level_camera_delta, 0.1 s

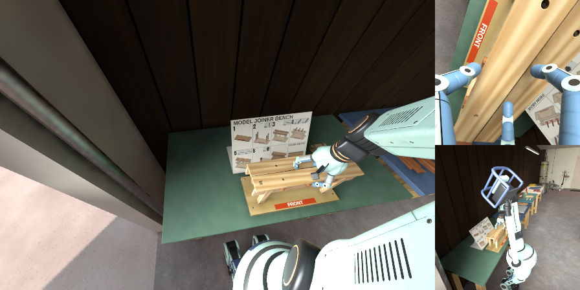R 346 489 260, -3 99 16, -15 -16 98, 76, tips 0 -50 147, 38 22 146, -38 23 146. Base. Head -10 52. Camera 709, 0 79 62, 100 0 0

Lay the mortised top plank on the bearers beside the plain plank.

R502492486491500499512t500497500i506504500m493504500 B500500500
